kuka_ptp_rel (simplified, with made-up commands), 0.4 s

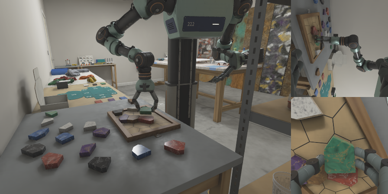R joints -54 46 136 26 -74 -40, 163 -321 56, 0 0 -100, 31 95 0, 49, tips 0 -33 146, 12 32 147, -12 34 147. L joints -41 11 134 89 -83 92, 201 29 252, 0 -99 -15, -4 -15 99, 126, tips 0 75 145, 12 -74 147, -12 -74 147. Torso joints 859. Base. Camera 908 -503 328, -94 23 -27, 25 97 -3

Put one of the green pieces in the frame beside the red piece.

R: PTP_REL {A1 0.31, A2 -1.11, A3 -0.39, A4 -0.35, A5 -0.22, A6 -0.65}
R: GRIP(34.1)
L: PTP_REL {A1 -0.01, A2 0.06, A3 0.00, A4 0.05, A5 0.04, A6 -0.01}
